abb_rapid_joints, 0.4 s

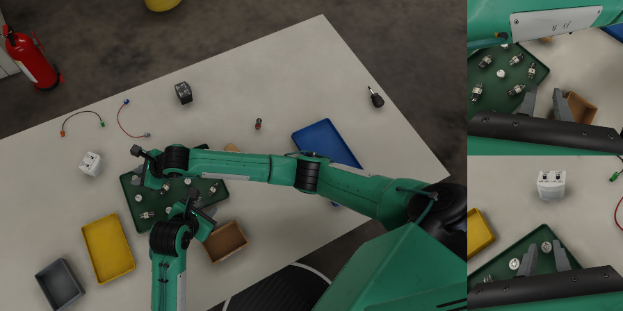R joints 36 10 -46 76 -150 54 3, 720 15 39, 53 42 -73, 62 -79 -1, 28. L joints 21 14 -40 112 47 -83 151, 474 -48 116, 9 -63 -77, -99 -14 0, 28. Torso joints 739. Camera 276 107 1067, 24 -31 -92, -74 -67 3
T_ROB_R: MoveAbsJ [36.4,9.8,-45.5,75.9,-150.1,53.7,2.8], vmax, fine, tool0;
T_ROB_R: g_MoveTo 27.6;
T_ROB_L: MoveAbsJ [21.4,13.7,-40.3,112.3,47.4,-83.2,151.3], vmax, fine, tool0;
T_ROB_L: g_MoveTo 28.1;
Set_torso [738.8];

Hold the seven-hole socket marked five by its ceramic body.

T_ROB_R: MoveAbsJ [36.2,9.4,-45.8,74.5,-150.2,52.4,2.3], vmax, fine, tool0;
